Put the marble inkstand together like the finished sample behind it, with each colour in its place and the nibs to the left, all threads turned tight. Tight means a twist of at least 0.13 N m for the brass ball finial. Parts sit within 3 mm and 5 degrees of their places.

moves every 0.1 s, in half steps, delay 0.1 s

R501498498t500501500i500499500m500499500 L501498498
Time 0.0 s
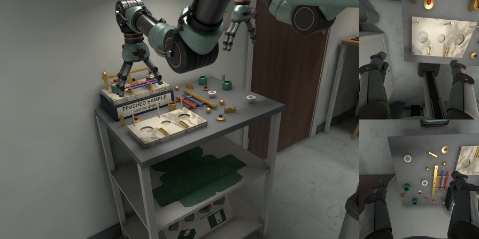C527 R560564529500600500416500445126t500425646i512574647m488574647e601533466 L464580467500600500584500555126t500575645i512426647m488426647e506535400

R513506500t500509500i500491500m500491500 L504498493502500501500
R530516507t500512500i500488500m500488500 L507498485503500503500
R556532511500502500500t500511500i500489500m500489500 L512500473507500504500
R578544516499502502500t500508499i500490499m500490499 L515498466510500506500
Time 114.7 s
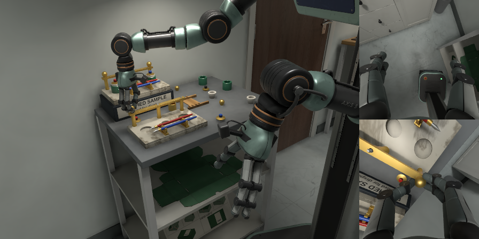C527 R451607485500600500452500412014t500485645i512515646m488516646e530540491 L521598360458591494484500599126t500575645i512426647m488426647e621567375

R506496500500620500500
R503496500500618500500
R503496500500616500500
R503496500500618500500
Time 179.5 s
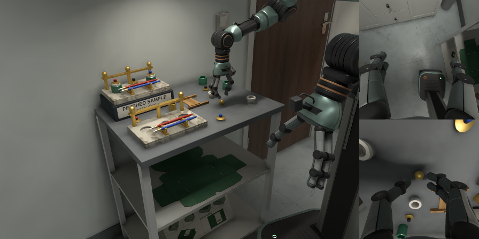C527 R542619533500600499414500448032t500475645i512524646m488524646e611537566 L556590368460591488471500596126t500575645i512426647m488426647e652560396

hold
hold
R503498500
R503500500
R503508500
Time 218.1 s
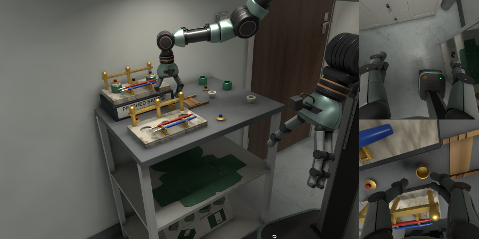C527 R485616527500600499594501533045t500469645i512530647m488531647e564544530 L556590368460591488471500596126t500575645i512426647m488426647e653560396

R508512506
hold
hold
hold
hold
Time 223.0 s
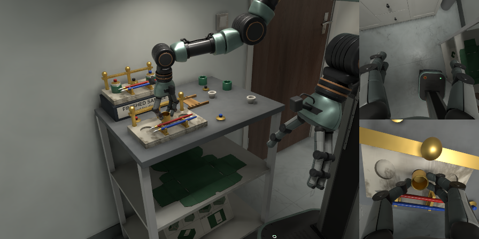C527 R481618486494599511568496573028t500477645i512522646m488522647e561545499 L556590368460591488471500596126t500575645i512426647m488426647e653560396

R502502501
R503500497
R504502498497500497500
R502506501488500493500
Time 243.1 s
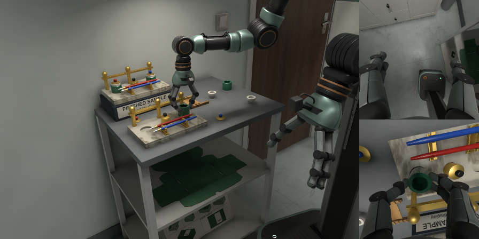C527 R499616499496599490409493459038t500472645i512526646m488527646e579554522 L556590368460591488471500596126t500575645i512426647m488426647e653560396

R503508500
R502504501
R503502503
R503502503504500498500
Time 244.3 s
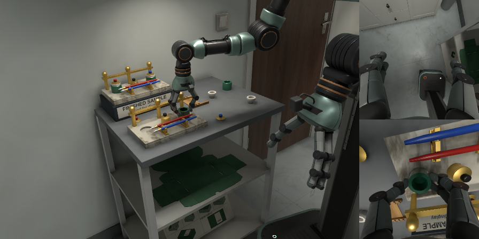C527 R499619498497600500409497458038t500472645i512526646m488527646e578555516 L556590368460591488471500596126t500575645i512426647m488426647e653560396

Rt500504499i500497499m500497499
Rt500499500i500501500m500501500
Rt500498500i500502500m500502500
Rt500497500i500503500m500503500
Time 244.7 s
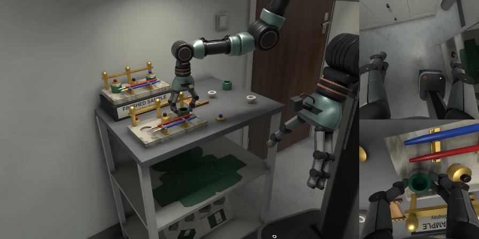C527 R499619498497600500409498458039t500471645i512527646m488528646e578555516 L556590368460591488471500596126t500575645i512426647m488426647e653560396

R502498501t500496500i500504500m500504500
Rt500495500i500505500m500504500
hold
Rm500502500
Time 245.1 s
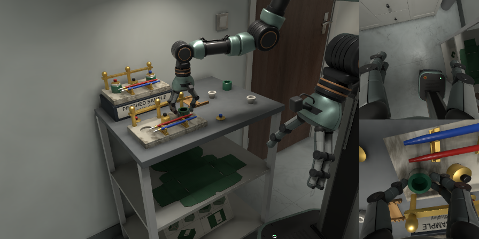C527 R499620498497600500409498458047t500467645i512531646m488532646e578555516 L556590368460591488471500596126t500575645i512426647m488426647e653560396

Ri500502500
R503494500
R504478501
R507460504
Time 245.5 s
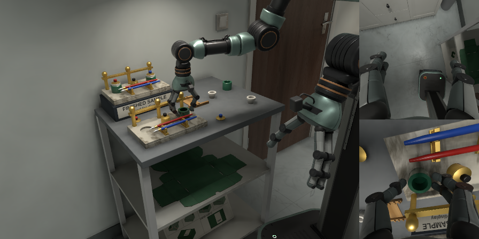C527 R499619498497600500409498458052t500465645i512534646m488533646e578555516 L556590368460591488471500596126t500575645i512426647m488426647e653560396

R522456511500496500500t500504500i500497500m500497500
R544462519498492499500t500502500i500498500m500499500
R572476532500490497500t500505500i500496500m500496500
R590490542501488498500t500500501i500500501m500500501
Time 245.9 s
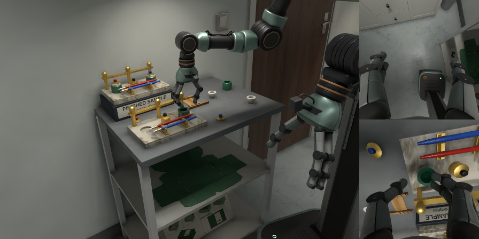C527 R505611500498600500411498455048t500467645i512532646m488532646e582556520 L556590368460591488471500596126t500575645i512426647m488426647e653560396

R609502550501484498500t500499500m500501500
R620508556498480499500i500501500m500501500
R623510559498480499500t500499500
R622510557500482500500
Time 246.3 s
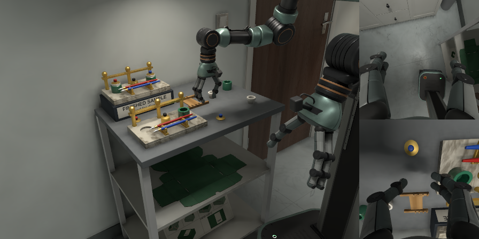C527 R527612511498600500416498445048t500467645i512532647m488532647e600555537 L556590368460591488471500596126t500575645i512426647m488426647e653560396

R624512557501482498500
R623512556500482497500
R621512555500480497500
R621512555500482497500
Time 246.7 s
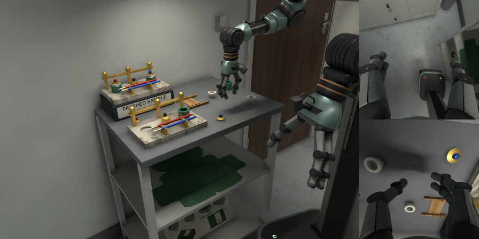C527 R552614523499600500424499435048t500467645i512532646m488532647e618542559 L556590368460591488471500596126t500575645i512426647m488426647e652560396

R608512549500484497500
R589512540500486500500
R565516528500490500500
R541518516500494500500
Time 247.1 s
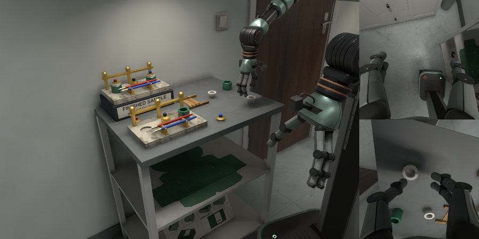C527 R572617532499600500432499427048t500467645i512532646m488532647e624520576 L556590368460591488471500596126t500575645i512426647m488426647e652560396

R521512510
hold
R502500501501500498500
hold
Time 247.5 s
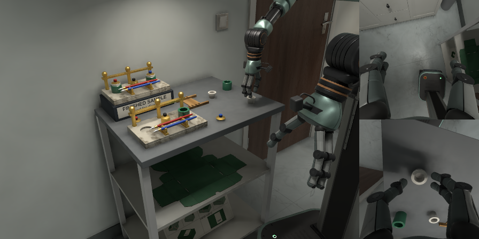C527 R576619534499600500433499425048t500467645i512532646m488532647e626517577 L556590368460591488471500596126t500575645i512426647m488426647e652560396

R501498498
R501500498
R501510498
R501520498t500503500i500497500m500497500
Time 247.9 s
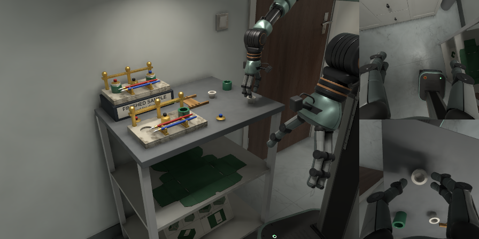C527 R576620534500600500433500425048t500467645i512532646m488532647e627518577 L556590368460591488471500596126t500575645i512426647m488426647e652560396

R501524498i500498500
R501520498t500503500i500497500m500497500
Rt500505500i500495500m500495500
Rt500505500m500495500
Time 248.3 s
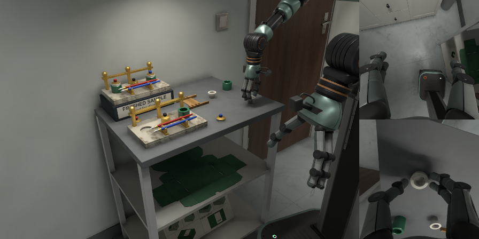C527 R576624534500600500433500425043t500469646i512530646m488529647e631523573 L556590368460591488471500596126t500575645i512426647m488426647e652560396

Rt500505500i500495500m500495500
Rt500505500i500495500m500495500
Rt500505500i500495500m500495500
Rt500501500i500500501m500499500
Rt500505498i500498499m500497499
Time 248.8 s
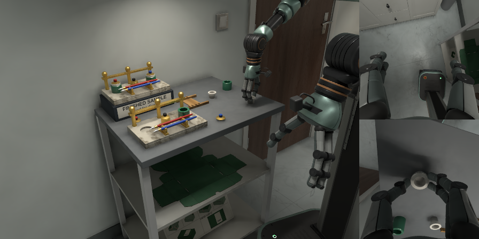C527 R576624534500600500433500425033t500474646i512524647m488524647e631524572 L556590368460591488471500596126t500575645i512426647m488426647e652560396

Rt500509497i500494498m500494498
Rt500512496i500491497m500491497
hold
Rm500491498
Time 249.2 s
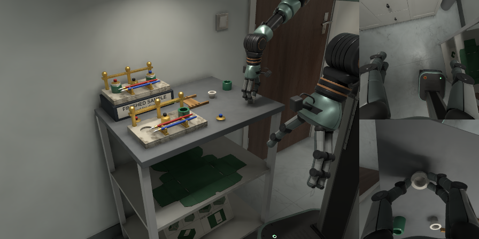C527 R576624534500600500433500425031t500476645i512524646m488524646e631524572 L556590368460591488471500596126t500575645i512426647m488426647e652560396

hold
hold
R500496500
R497480497
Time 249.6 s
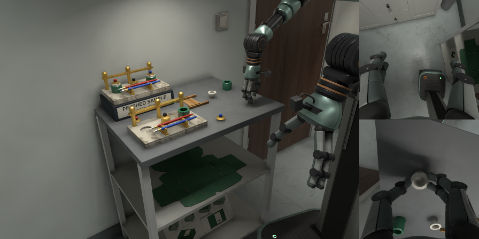C527 R576624534500600500433500425031t500476645i512524646m488523647e631524572 L556590368460591488471500596126t500575645i512426647m488426647e652560396

R490464494498502499500
R470458486497506500500
R447464476496508499500
R421470463494512500500
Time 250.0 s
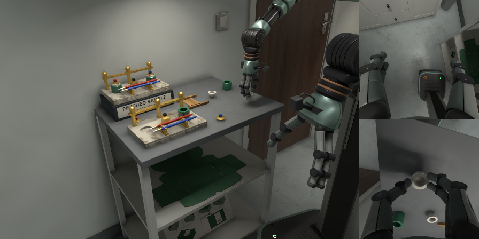C527 R572618532500600499432499427031t500476645i512524646m488523647e626520576 L556590368460591488471500596126t500575645i512426647m488426647e652560396

R405474454494516500500
R393476450494518500500
R386476446494518500500
R383476444494518500500
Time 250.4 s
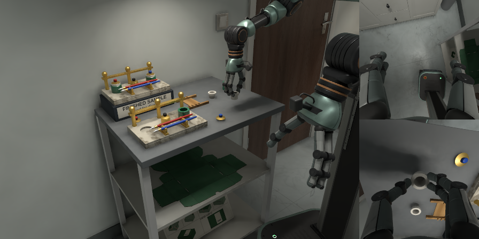C527 R551613523500600495424497435031t500476645i512524646m488523647e618532569 L556590368460591488471500596126t500575645i512426647m488426647e652560396

R386478446494518500500
R386478446495518503500
R386478446495518503500
R389478449495518503500
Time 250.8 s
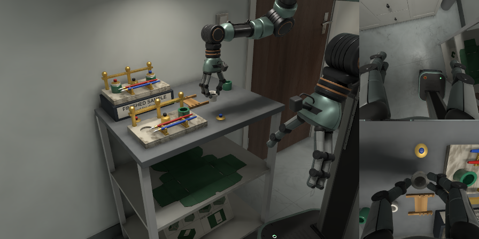C527 R528609512499600491416494446031t500476645i512524646m488523647e604549550 L556590368460591488471500596126t500575645i512426647m488426647e652560396

R391480450495518503500
R402488455496516502500
R423496461496512502500
R445506472496508502500
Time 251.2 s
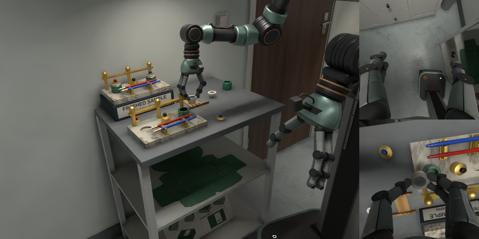C527 R508606503497599488411492455031t500476645i512524646m488523647e586554533 L556590368460591488471500596126t500575645i512426647m488426647e652560396

R466514485497506503500
R485512493
hold
hold
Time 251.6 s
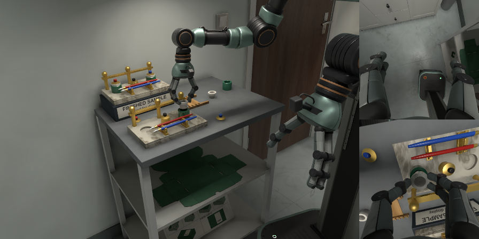C527 R499609499496599486409490459031t500476645i512524646m488523647e580554526 L556590368460591488471500596126t500575645i512426647m488426647e653560396

hold
R503504500502500501500
R503508500503500503500
R503508500503500503500
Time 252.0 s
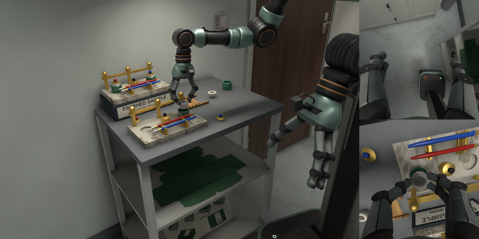C527 R499609499495599486409490459031t500476645i512524646m488523647e580554526 L556590368460591488471500596126t500575645i512426647m488426647e653560396

R502504501
R503502503503500500500
R503504503506500500500
R501508498513500497500
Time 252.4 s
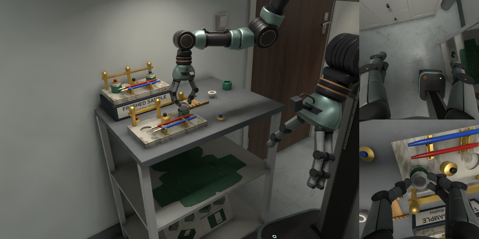C527 R500611499494599488409490459031t500476645i512524646m488523647e580554525 L556590368460591488471500596126t500575645i512426647m488426647e653560396

R501512493519500495500
R501514490518500497500
R501516493513500497500
R503510497
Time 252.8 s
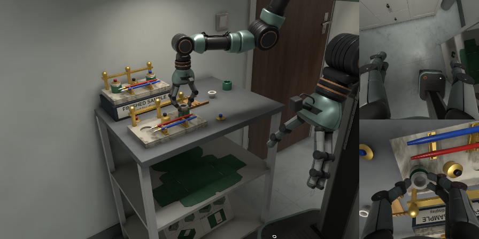C527 R499614498497600500409497458031t500476645i512524646m488523647e579555518 L556590368460591488471500596126t500575645i512426647m488426647e653560396

R503502500
hold
hold
hold
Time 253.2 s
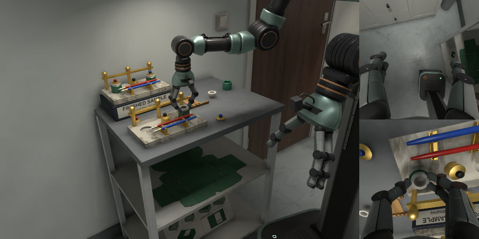C527 R500615498497600501409498458031t500476645i512524646m488523647e579555516 L556590368460591488471500596126t500575645i512426647m488426647e653560396

hold
Rt500505499i500496499m500496499
Rt500501500i500499500m500499500
Rt500498500i500502500m500502500
Rt500497500i500503500m500503500
R503498500t500497500i500504500m500504500
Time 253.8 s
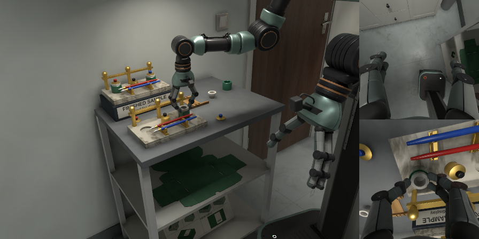C527 R500615498497600501409498458033t500475646i512524646m488524647e579555517 L556590368460591488471500596126t500575645i512426647m488426647e653560396

Rt500496500i500504500m500505500
hold
hold
hold
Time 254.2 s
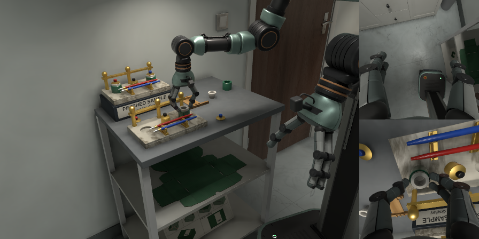C527 R500615498497600501409498458042t500470646i512529647m488529647e579555517 L556590368460591488471500596126t500575645i512426647m488426647e653560396

Rt500499500
R504490501
R508474499
R523466501500498500500t500509500i500492500m500491500
R541468501500496500500t500502500i500499500m500498500
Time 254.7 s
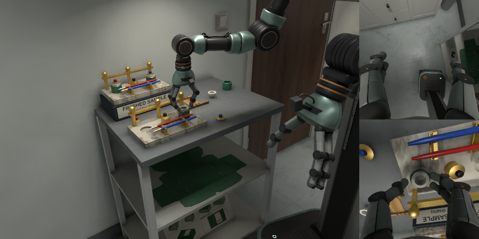C527 R500614498497600501409498458044t500469646i512530647m488530647e579555517 L556590368460591488471500596126t500575645i512426647m488426647e653560396

R565482500500492497500t500506499i500496500m500495499
R584496500500490497500t500505500i500495500m500494500
R598514501500488497500t500505500i500495500m500494500
R604530501498488499500t500504500i500495500m500495500
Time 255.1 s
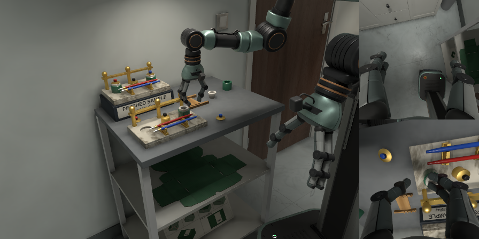C527 R509609498498600501411499455035t500474645i512526647m488525647e589558520 L556590368460591488471500596126t500575645i512426647m488426647e653560396

R598538501498490499500i500498500
R582536501500490497500t500506499i500495499m500495499
R562534500500492497500t500502500i500499500m500498500
R543530499t500505499i500496499m500495499
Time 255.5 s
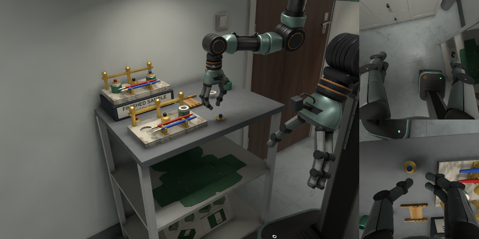C527 R531616499499600500415499447023t500480645i512520646m488519647e607559524 L556590368460591488471500596126t500575645i512426647m488426647e652560396

R526522501500498500500t500498500i500500501m500501500
R512510502
Rt500497501
hold
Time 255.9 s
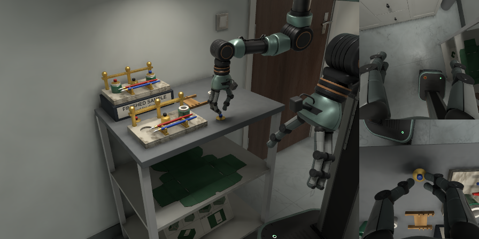C527 R537621498499600500416500445019t500482645i512518646m488517646e612559523 L556590368460591488471500596126t500575645i512426647m488426647e652560396

hold
R501510498
R503522500t500504500i500495499m500496500
R503526500t500503499i500497499m500499500
R502520501t500506498i500494498m500496499
